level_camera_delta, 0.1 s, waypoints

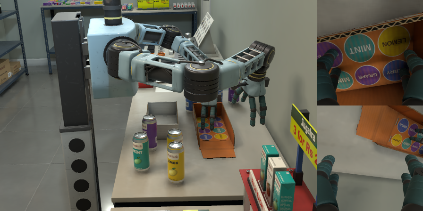R 291 524 1276, -9 96 25, -32 -26 91, 112, tips 19 -66 131, 19 66 131, -19 66 131, -19 -67 131. L 193 683 1556, 0 100 0, 22 0 98, 110, tips 18 64 132, 19 -62 132, -19 -62 131, -19 63 131. Base. Camera 699, -1 36 93, 100 3 0

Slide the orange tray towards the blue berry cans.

R501501499500499500499t500500500i500500500m500500500r500499500 L502503494500501500501t500500500i500500500m500501501r500499500 B500500505
